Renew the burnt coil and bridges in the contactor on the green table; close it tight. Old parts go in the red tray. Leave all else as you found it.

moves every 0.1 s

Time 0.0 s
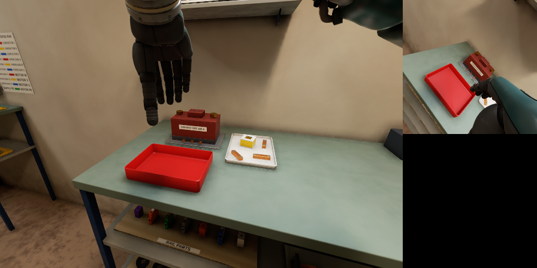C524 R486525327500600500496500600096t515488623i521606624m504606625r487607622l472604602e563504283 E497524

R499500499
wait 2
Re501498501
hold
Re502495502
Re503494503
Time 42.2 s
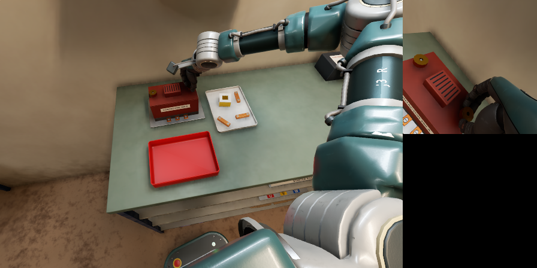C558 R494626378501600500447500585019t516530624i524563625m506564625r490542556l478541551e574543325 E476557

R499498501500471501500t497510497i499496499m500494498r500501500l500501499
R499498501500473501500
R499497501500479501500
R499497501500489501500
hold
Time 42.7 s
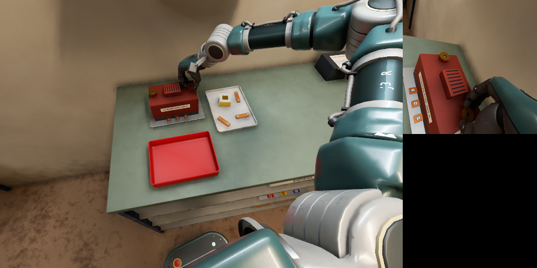C558 R494626378500600500421500561019t516529624i523562624m506563625r490543556l478542551e577544324 E476557

hold
hold
Rt499506499i500499500m500498499
R499497500500503500500t500501500i500501500m500500501e502507500
R499498500500512500500t500499500m500501500e503511500
R500499499500523500500t500499500i500502500m500502500e503513500
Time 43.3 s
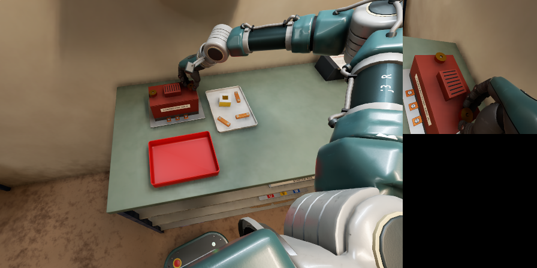C558 R494625379500600500428500569022t516527625i523564625m506564625r490543556l478542551e578547323 E476557

R500499499500529500500t500499499i500502500m500503499
R499500499500532500500t500498500i500503500m500503500
R499500499500539500500t500494500i500508500m500507500r500499502l500499503
R499500498500547500500t499494500m500507500r500498506
R499500499500553500500i500505501m500505500r500499505l501498506
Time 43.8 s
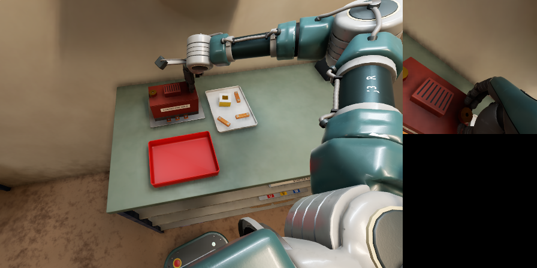C558 R494625379499600500491500600036t515521624i523572625m506572625r490541560l478541553e572550326 E476557

R499500498499556499500i500502501r500499503l501499503e455502516
R500500498499558499500r500500502l501498504
R500499498500559499500r500500502l501499503
R501501497499560499500r500500502e449511509
R500501497499560500500r500500502l500500502
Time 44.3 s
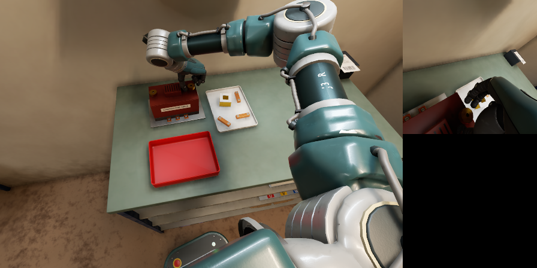C558 R495625379499600501576500565038t515520624i524573626m506573625r490541563l479539558e549553333 E476557

R499500497499559500500r500500502
R500501497499559500500e457511500
R500501497499559499500r500499501e455499497
R500499498499558499500r500499501e456496495
R499497499500541500500
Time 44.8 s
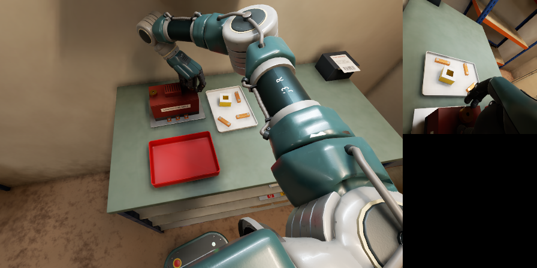C558 R495626379500600500590500456038t515520624i523573626m506573625r490540566l479539559e527556333 E476557

R499497499501518501500
hold
hold
R500500498499499499500t500501500i500498500m500499500
R500500498t500507500i500492500m500494500
